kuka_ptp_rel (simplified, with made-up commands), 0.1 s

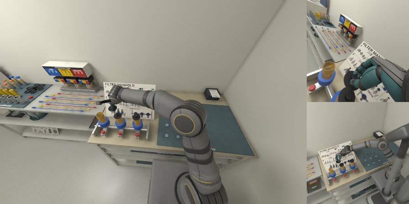R joints -23 33 42 82 -45 38 62, 403 468 1071, -13 27 -95, 91 40 -1, 10, tips 13 28 104, 17 51 105, 4 50 105. Torso joints 578. Base. Camera 19 169 1551, 68 8 -73, 11 -99 0

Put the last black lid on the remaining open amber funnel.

PTP_REL {A1 -4.05, A2 4.68, A3 -0.27, A4 -7.30, A5 -0.68, A6 2.66, A7 -2.32}
GRIP(0.0)
